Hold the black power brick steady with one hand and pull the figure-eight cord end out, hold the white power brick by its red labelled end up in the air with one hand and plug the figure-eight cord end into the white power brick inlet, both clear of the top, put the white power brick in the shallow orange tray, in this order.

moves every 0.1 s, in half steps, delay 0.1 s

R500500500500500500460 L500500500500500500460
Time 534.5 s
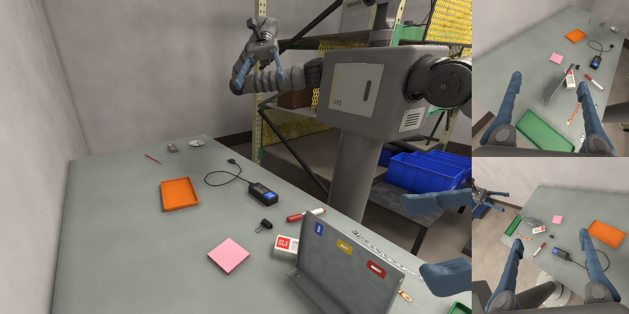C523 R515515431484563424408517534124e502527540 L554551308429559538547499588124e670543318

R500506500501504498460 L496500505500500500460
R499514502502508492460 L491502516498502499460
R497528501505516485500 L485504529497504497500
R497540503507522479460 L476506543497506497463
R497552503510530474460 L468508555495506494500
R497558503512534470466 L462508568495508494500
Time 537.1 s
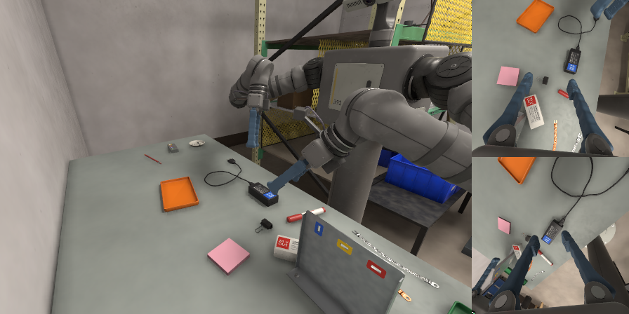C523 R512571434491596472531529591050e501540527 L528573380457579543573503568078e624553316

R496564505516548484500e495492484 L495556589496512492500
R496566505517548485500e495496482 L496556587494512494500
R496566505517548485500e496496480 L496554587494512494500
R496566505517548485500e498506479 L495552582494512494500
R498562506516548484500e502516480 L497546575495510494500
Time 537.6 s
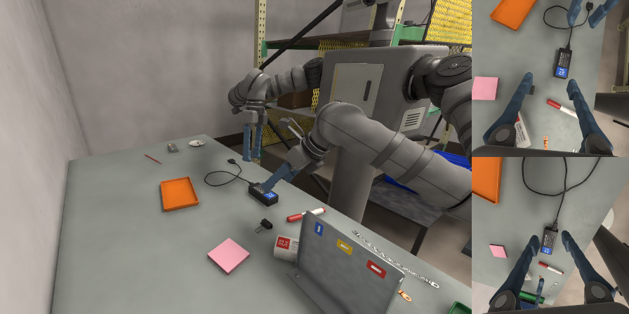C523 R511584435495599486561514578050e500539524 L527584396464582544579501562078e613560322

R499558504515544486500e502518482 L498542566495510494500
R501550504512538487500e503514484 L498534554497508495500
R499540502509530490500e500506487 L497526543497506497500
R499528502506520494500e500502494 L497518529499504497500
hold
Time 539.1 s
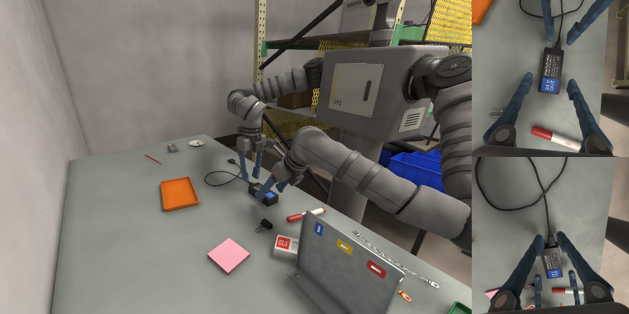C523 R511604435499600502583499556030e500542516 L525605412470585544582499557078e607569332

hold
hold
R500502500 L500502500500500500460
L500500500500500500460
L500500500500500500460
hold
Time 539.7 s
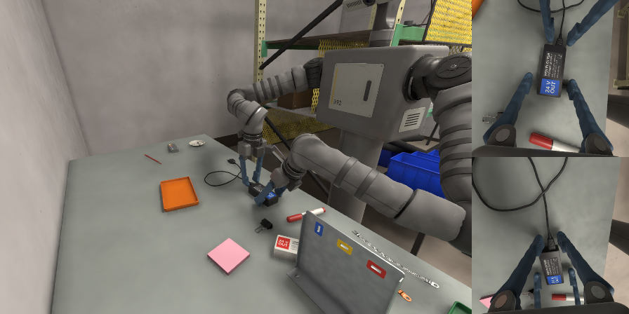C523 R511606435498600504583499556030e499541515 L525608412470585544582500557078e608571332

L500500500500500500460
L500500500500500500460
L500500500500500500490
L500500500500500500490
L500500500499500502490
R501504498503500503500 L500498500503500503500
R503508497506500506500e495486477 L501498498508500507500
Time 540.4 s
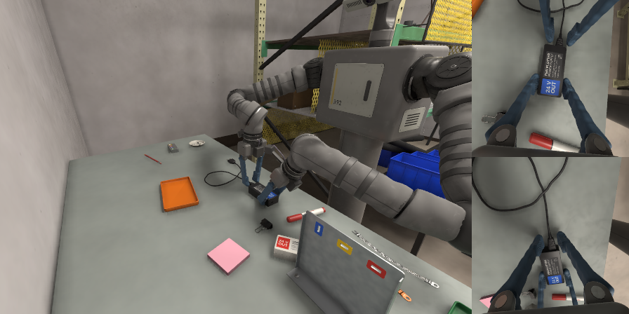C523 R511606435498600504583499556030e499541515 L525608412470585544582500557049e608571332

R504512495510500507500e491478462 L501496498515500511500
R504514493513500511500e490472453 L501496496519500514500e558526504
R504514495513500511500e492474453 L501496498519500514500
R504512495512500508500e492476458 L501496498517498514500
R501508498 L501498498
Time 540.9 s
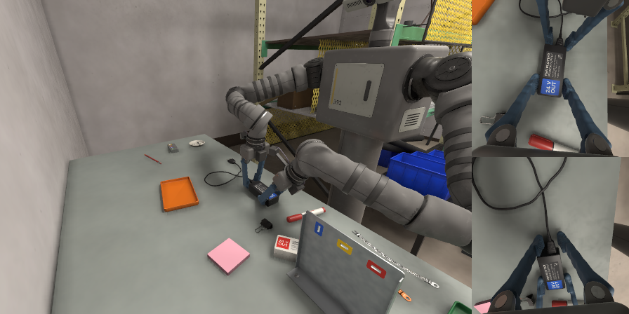C523 R512609434493599511583500556030e498537507 L525607412465578552583500556049e617574333

R501504498
R500502500502500501500
hold
hold
R501500496500498500500
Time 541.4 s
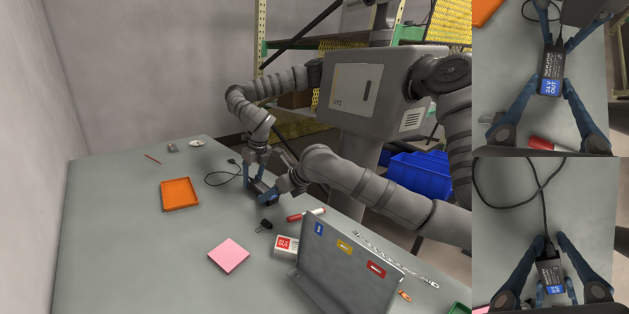C523 R512609434491599514583499556030e497536505 L525607412462575554582500557049e619575333

R502500492498496499470
hold
hold
hold
hold
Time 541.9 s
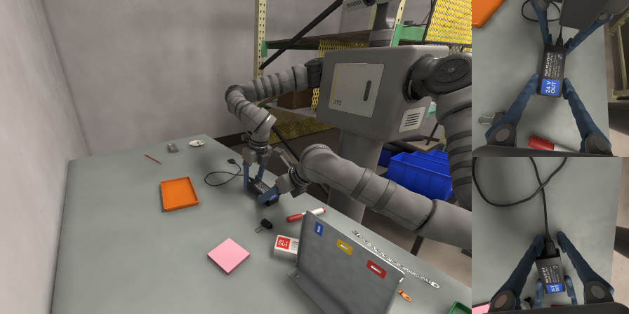C523 R513609433491599513582500557023e498536505 L525607412462575554582500557049e619575333

hold
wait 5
R496500505
R493498508
R492498512
R490498512
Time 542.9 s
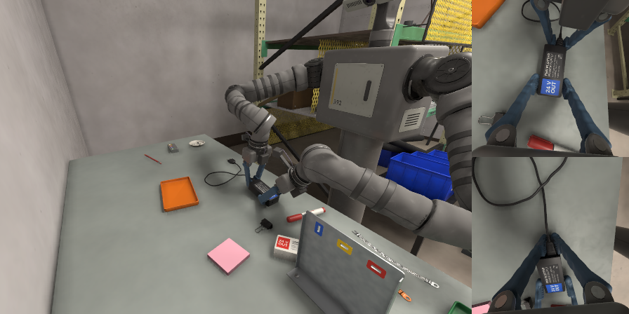C523 R512609433492599513582499558004e497536506 L525607412462575554582500557049e619575333

R490498512
R490498512
R490498512
R489498513
hold
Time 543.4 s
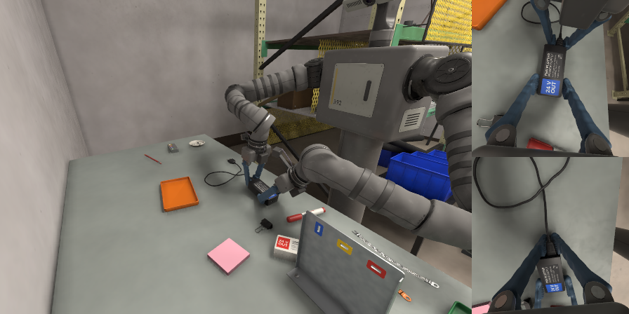C523 R512609434491599513581499558004e497535506 L524607413461574555582500557049e618576333

R489498513
R489498513
R487498515
R484498518
R482496524
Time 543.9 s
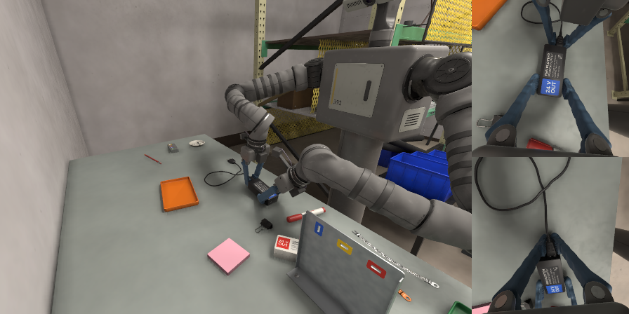C523 R511609436491599513582500558004e497535509 L525607412462575554582500557049e619575333

R481494527 L501502496500502500500
R480494529
R483494522 L500502500
hold
hold
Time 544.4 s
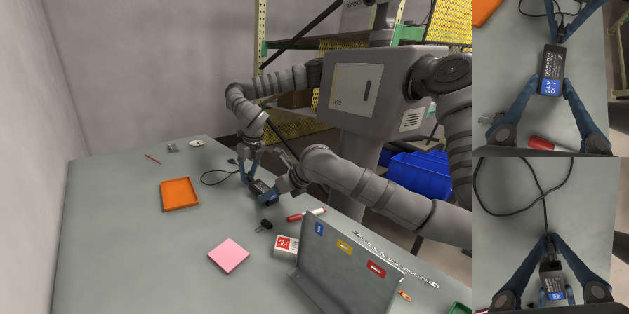C523 R507608441492599513582500558004e497534514 L525607412463575554582500557049e618575333

hold
R500500500
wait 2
L499504502491500495500
L499506504481500488500
L499508504478500485500
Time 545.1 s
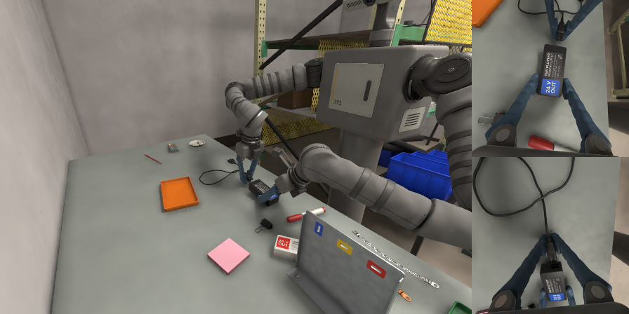C523 R507608441491599513582499558004e497534514 L525607412465578551582500557049e616574333

L499506504480500485519
L499504502486500491500
hold
hold
L500500500500500500500
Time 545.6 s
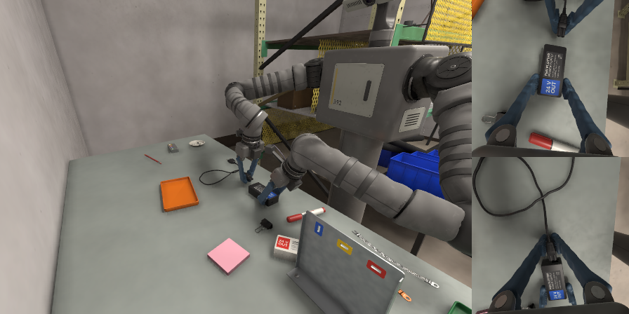C523 R507608441491599513582500558004e497534514 L525608412470585543582500557065e608571333

hold
L499498497
L499486496
L499470491501498498500
L499448483499494491500
L500432473498486480500
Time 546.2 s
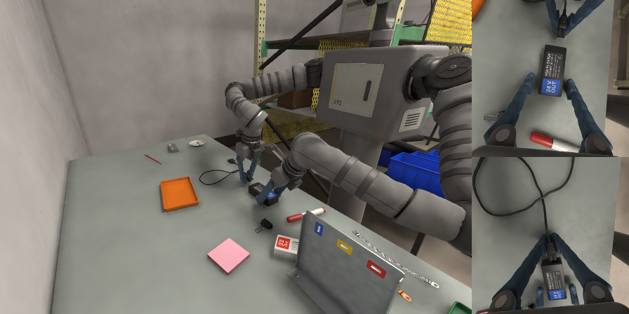C523 R507608441491599513582500558004e497534514 L525605411470585543582500557068e607569332

L501422458495480471500
L501420446493474462500
L502428435490470459500
L501440431489468457500
L502456435486466458500
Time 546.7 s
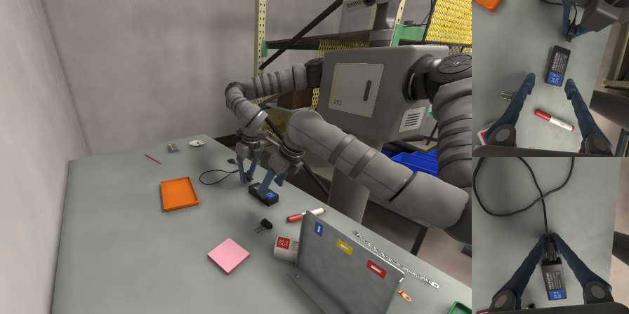C523 R507608441491599513582499558004e497534514 L525591402482592536571486569068e596556327

L502470446488462458500
L501482465494438460500e466476508
L500490481498410460500e478506516
L500496494502384461500e490520518
L501500498504366459500e496518513
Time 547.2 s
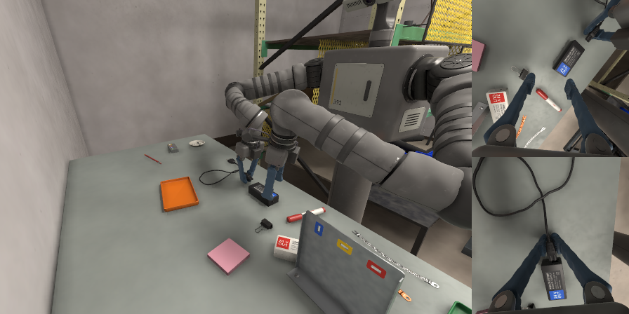C523 R507608441491599513582500558004e497534514 L525586394496596528533475591068e590551328

L500502500505358458500e498508506
L500500500505354458500e499502502
L500500500505352458500e498498499
L500500500505352458500e501498498
L500500500505352458500e500500500
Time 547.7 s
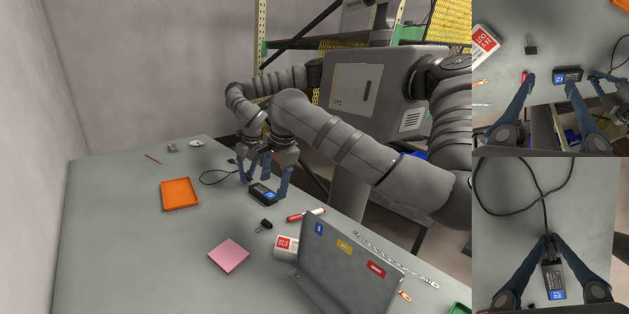C523 R507608441491599513582500558004e497534514 L525586394497596528439476576068e590552329

L500500500505354458500e499502502
L500500500506358460500e500500500
L500500500504368461500e497502501
R500494500 L498500493497396463500e484480499
R500488500 L497502484489424463500e466460502
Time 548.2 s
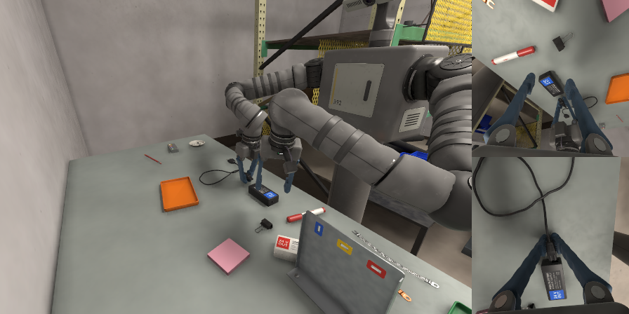C523 R507608441491599513582500558004e497534514 L525586394497596527400499492068e590552329

R500478500 L492502472482448463500e454436498
R500470500 L491502463480460464500e451432501
R494464498 L487502454477464466500e453430504
R486460498499502497500 L485504447477464467500e454428506
R473462493497504497500 L487506441474464469500e457432509
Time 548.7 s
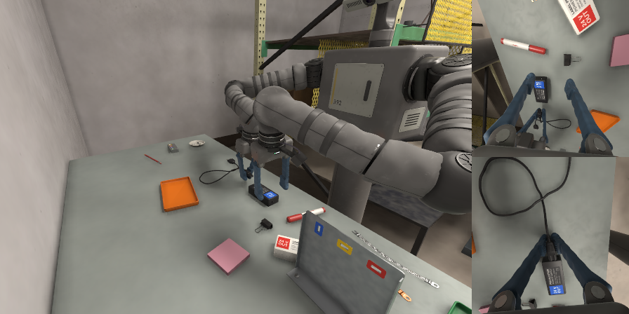C523 R507603441491599513582500558004e496530514 L523587388512598517411518457068e581540330

R461468490495506496500 L488508438472464468500e459432510
R449474488493508496500 L493508437470466469500e462436513
R440480485491508495500 L495510436469466471500e464440516
R436484484489508494500 L502510435467466473500e465440516
R436484484489508494500 L505510437466466475500e467446519
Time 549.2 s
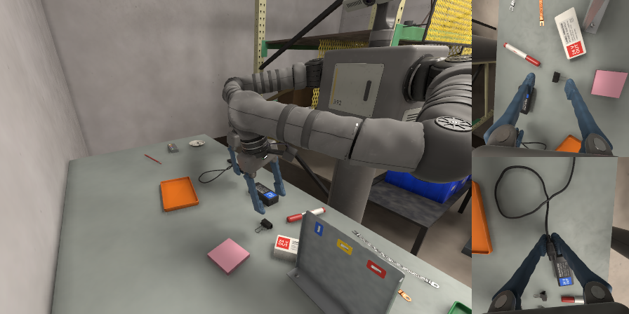C523 R498597439495599509584499554004e496528516 L521589376530595503429525434068e573528332

R438486484489508494500 L509510440464466474500e467450523
R440486485490508497500 L512510443464468476500e466454527
R445488487492506498500 L513510447461468477500e468460530
R452490487492506498500 L514510450460470479500e466464533
R457490489492504498500 L514508456462472482500e466468535
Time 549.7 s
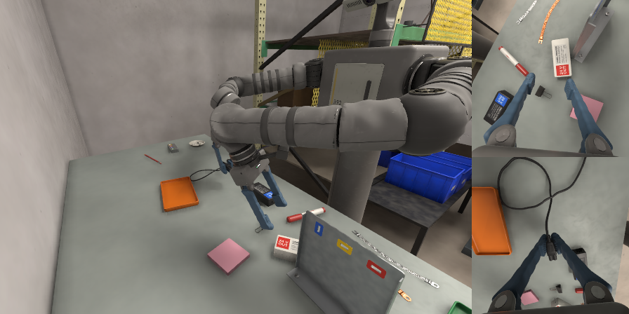C523 R486595436499600503587500550004e496528517 L523591365546588490450516415068e567519337

R465492491494504498500 L512506462466476483500
R471494493496504499500 L509504471471480486500
R477496493496504499500 L507502479476484490500
L504502487
R492498498
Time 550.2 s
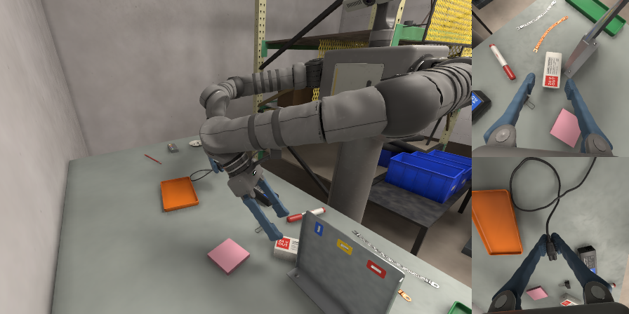C523 R480593435500600500588500547004e496528517 L525592358557580480464502407068e562516343

hold
hold
hold
L504516499
L509532497
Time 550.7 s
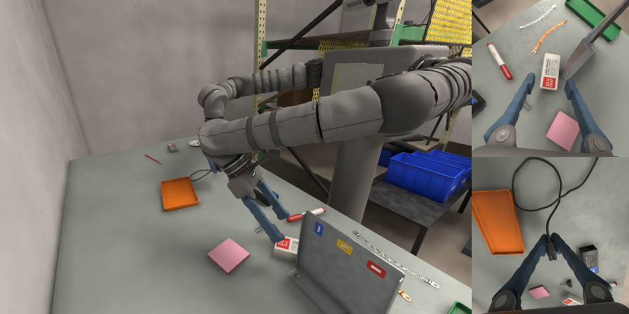C523 R479593434500600499588500547004e496528517 L525592358557579479465500406068e562516343

L516552495501498498500
L519562493
L519564493
L519560493
L516548495
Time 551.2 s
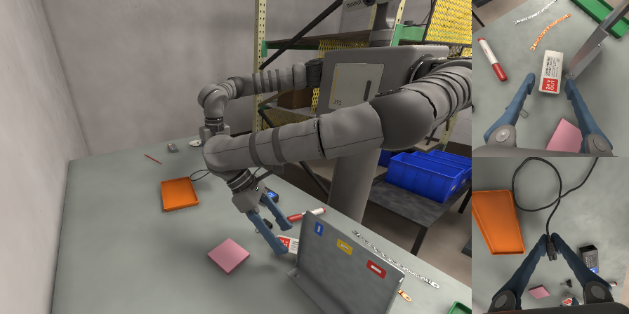C523 R479593434500600499588500547004e496528517 L528603356558579480466500406068e564524342

L512536495
L508522496
hold
hold
L500502500499500502460
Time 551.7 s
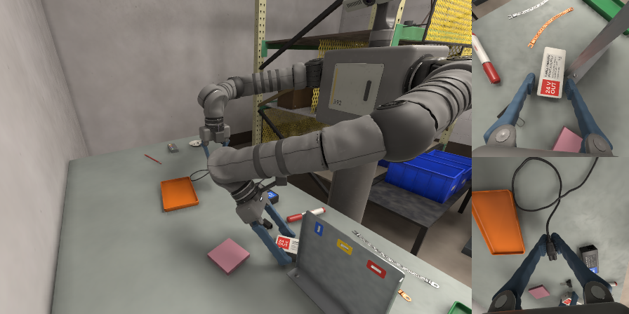C523 R479593434500600499588500547004e496528517 L530608356558579480466500406068e565527341

L499500502498500499460
L500500500498500499460
hold
L500500500500500500460
L500500500500500500490
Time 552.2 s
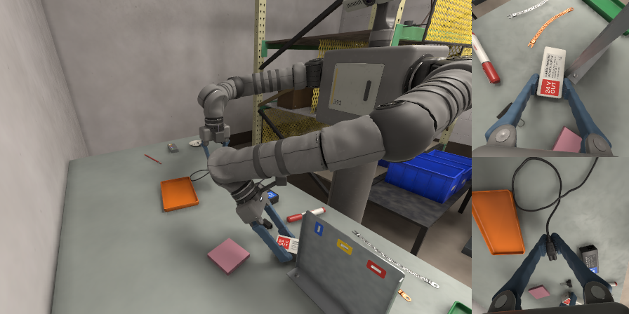C523 R480593434500600499588500547004e496528517 L530608356558578479466500406049e565527342

L500500500500500500490
L500500500500500500490
L500498500
L499488502
L500472506
L499450516500508500500
L501432530500516500500
L503424543500530500500
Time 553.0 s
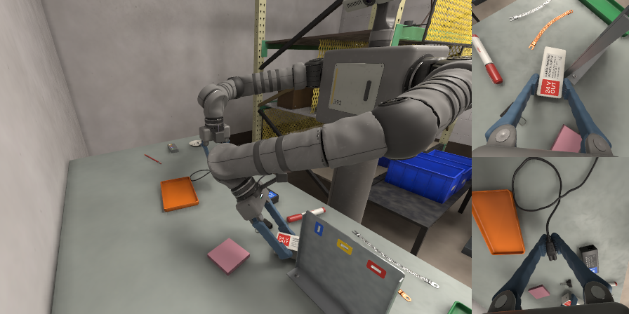C523 R479593434500600499588500547004e496528517 L530604357558579478465500406049e565523341

L506424552500542500500e483426515
L509434557501550498500e480428523
L512448561499552497500
L512460556499554497500
L511470552501554498500
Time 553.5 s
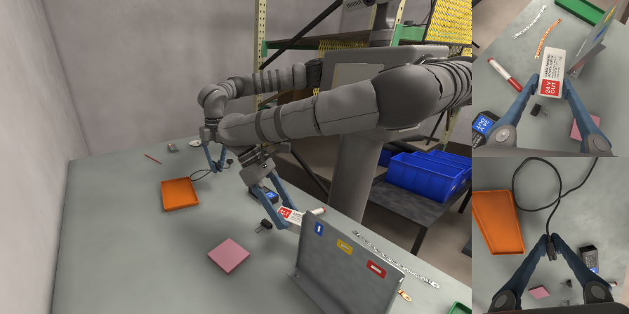C523 R479593434500600499588500547004e496528517 L532591367548579462439499421049e562510344

L508478542501554498500
L503484537501554498500
L499488529501554498500
L498490527501554498500
L497492524500554500500
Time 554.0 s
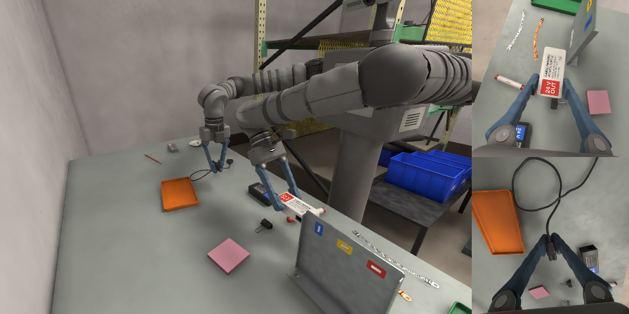C523 R479593434500600499588500547004e496528517 L533587375532579447415500448049e559504348

L495492523500554500500
L493494523500554500500
L490496524500554500500
L485498527500554500500
L481498532500554500500
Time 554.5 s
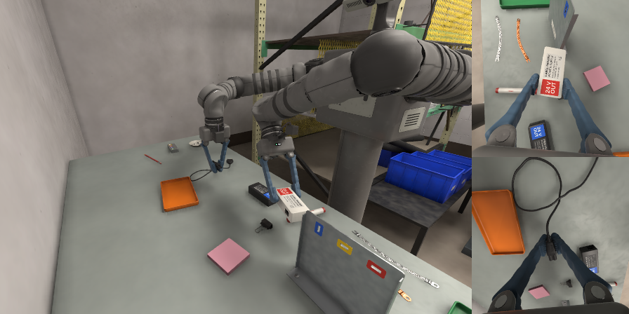C523 R479593434500600499588500547004e496528517 L531586379511579439402500482049e558500351

L476498534500554500500
L471498537500554500500
R504500495 L470500541500554500500
R507500490 L467500544500554500500
R512500481 L466500546500554500500
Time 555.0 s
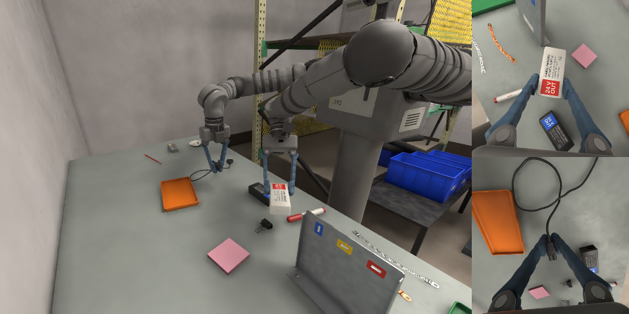C523 R480593434500600499588500547004e496528516 L527586386488579440402500519049e556497355

R514500475 L465498545500556500500
R519500468500498500500 L465500545500556500500
R520500462 L465500543500556500500
R524500457 L465500544500554500500
R525500453 L465500543500554500500
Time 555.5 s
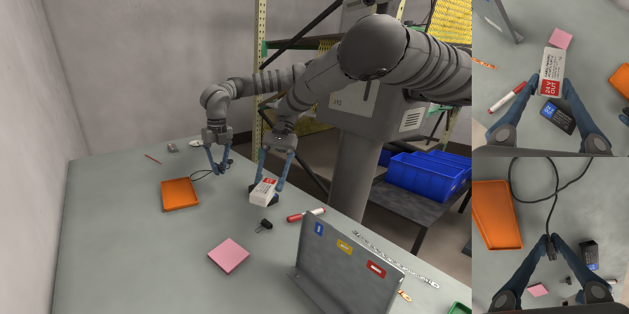C523 R483593429500600499588500547004e496528511 L520586395467579448416500554049e556494358

R525500455 L463500543500554500500
R524500457 L463500543499554502500
R522500465 L466498540499550502500
R519500468 L472498535499544502500
R514500475 L479498527500536500500
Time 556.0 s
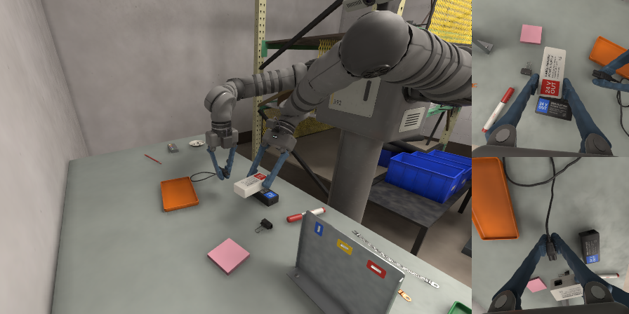C523 R487593421500600500588500548004e496529503 L513586403451579462439500579049e556493356

R513500479 L486500519502528501500
hold
R504500493 L496500505
hold
hold
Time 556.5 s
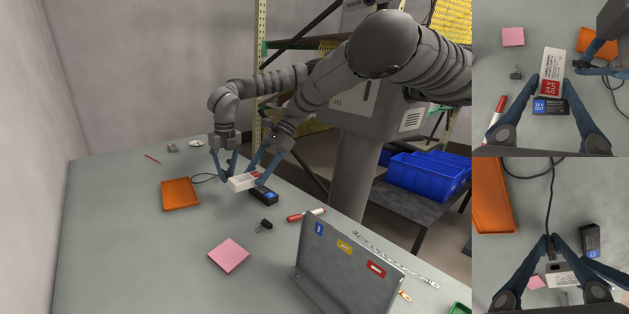C523 R489593417500600499588500548004e496529501 L511586406446579471452499588049e558494354

L500498500
hold
R501500498
R504500493501500498500
R510498488
R514498483503500499500
R514498483
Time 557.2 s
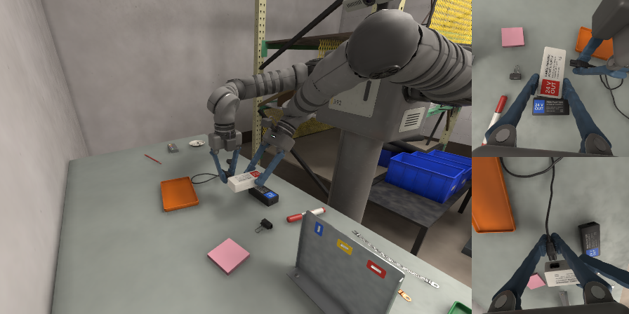C523 R490593416501600500588499548004e496529499 L511586406446579471452499588049e558494354

R511498485
R509500486
R506500487 L500500500500502500500
R506500487
R506500487
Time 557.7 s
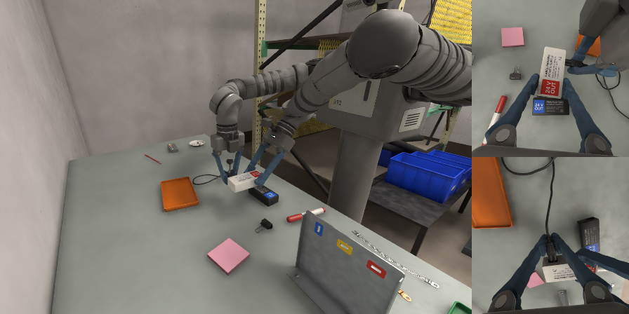C523 R492593413501600500588499548004e497529496 L511586406446579471452499588049e558494354

R508500488 L501498498499502502500
R508500488
R508500488 L501498498500504500500
R509500486 L498498499500504500500
R509500486 L497498501
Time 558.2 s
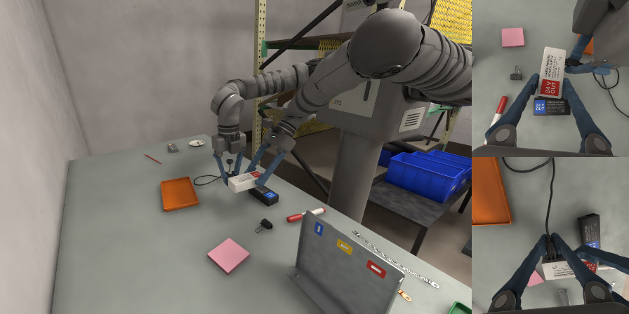C523 R493593411501600500588499547004e497529494 L511587406446579471453500588049e558494353

hold
R507498492
hold
hold
hold
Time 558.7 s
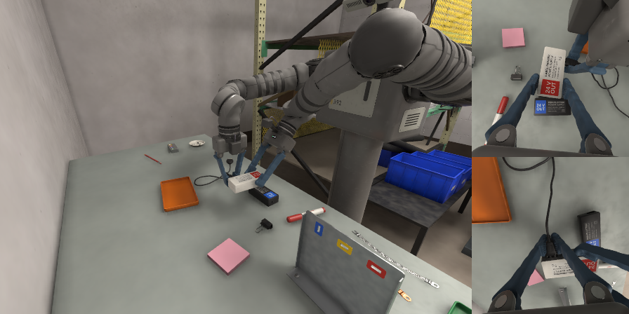C523 R493593410501600500588499547004e497529493 L511586406446579471453500588049e558494353

hold
R505500491
R508500488500498500500 L497498503500506500500
R509500484500496500500
R510498482500494500500 L496498505499508502500
R510498480500492500500 L496498507499510502500
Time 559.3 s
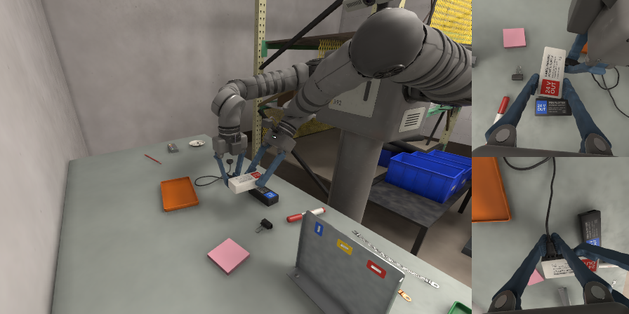C523 R494593409501600501588499548004e497529492 L511587405446579470452500588049e558494353

R509498480500492500500 L496498507501512503500
R509498480500492500500 L495498509502514501500
R509498480500492500500 L495498509502516501500
R510496480500492500500 L494498511502518501500
R510496480500492500500 L494498511502518501500
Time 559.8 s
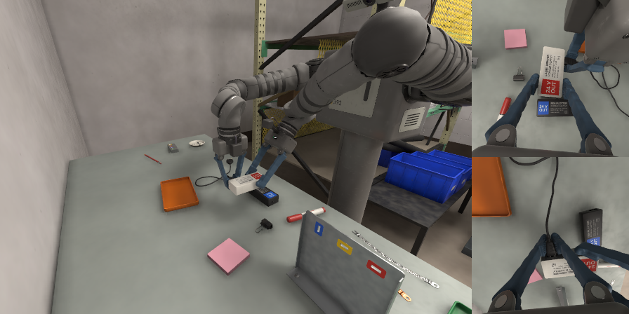C523 R494594407502600501586498551004e498529490 L512587404445579471454501589049e559493351

R511496478 L494498511502518501500
R511496478500492500500 L494498513502520501500
R512494481
R514494481 L493498515502520501500
R514494483499498502500
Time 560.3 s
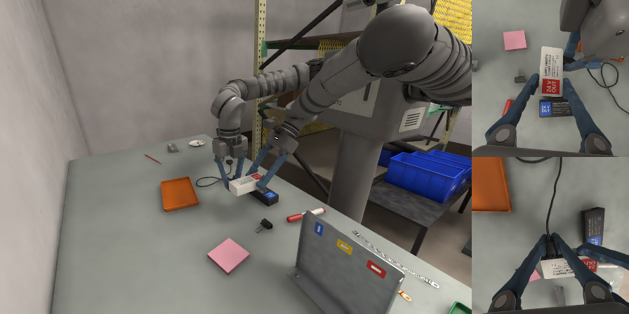C523 R494594405502600501585498553004e498528488 L512586403444578472456501590050e560493350

R516494484499500502500 L491500516504520501500
R517494485500502500500
R517494485500504500500
hold
R517494486498502499500
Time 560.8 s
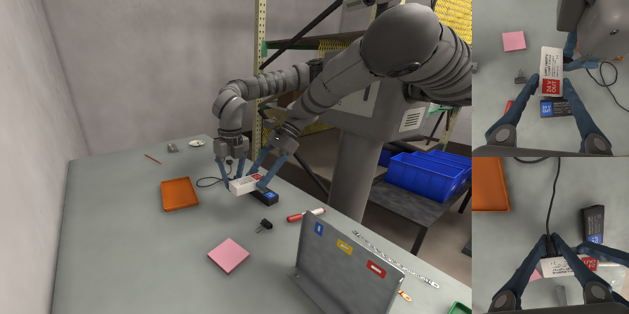C523 R495594404501600501586498551004e498529487 L512586402444578474459501591050e561493349

hold
hold
R514494488500498500500
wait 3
R509494499500500500500 L490500518502512501500
R506494508500502500500 L490500520502508501500
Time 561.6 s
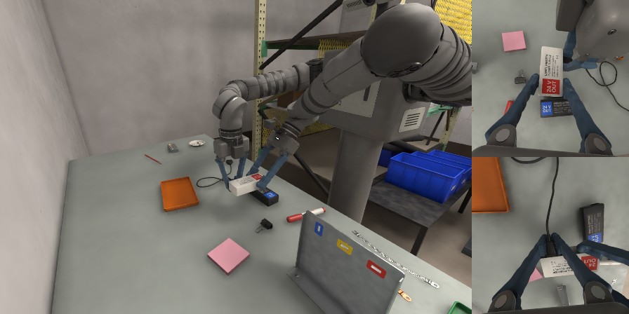C523 R495594404501600501587498550004e498529487 L512586402444578474459501591050e561493349

R500494519500504500500 L489500522502504501500
R498494525500504500500 L491500520502500501500
R497494524 L491500514502498501500
R496496520 L494500506503496499500
L496502501
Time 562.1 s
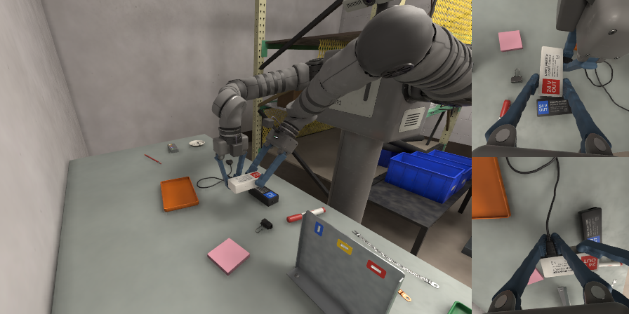C523 R494593408501600501588499548004e497529491 L511586406443578475460500592050e559493351

R499498508
R504498501
R506498495500500500525 L500502494500498500500
hold
R506498495
